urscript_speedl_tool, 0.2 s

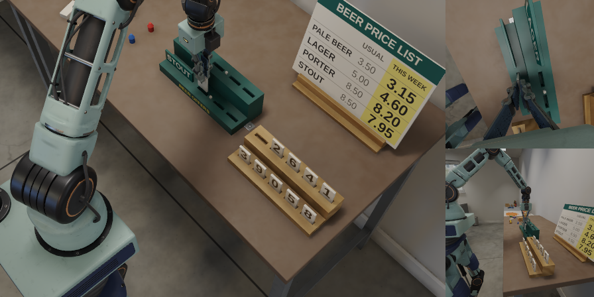R -37 1045 895, 0 100 0, 74 0 67, 5. Base. Camera 1145, 1 84 54, 100 -1 0

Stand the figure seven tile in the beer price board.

speedl(in_tool([0.000, -0.001, 0.008, 0.00, 0.00, 0.00]), a=5)
rq_move(255)
set_base([0.000, 0.000, 0.00])
